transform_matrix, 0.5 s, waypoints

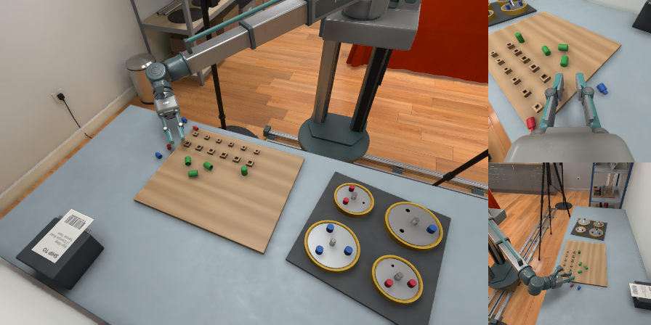R 903 -391 53, 66 63 -41, 69 -72 0, 22. Base. Camera 1369 97 633, -58 -32 -75, -41 91 -7
matrix: 0.293 0.693 0.659 0.903 0.285 -0.721 0.631 -0.391 0.913 0.003 -0.409 0.053; gripper: 0.022
base: 0.000 0.000 0.000

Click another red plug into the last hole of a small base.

matrix: 0.295 0.709 0.641 0.905 0.298 -0.706 0.643 -0.434 0.908 0.001 -0.419 0.035
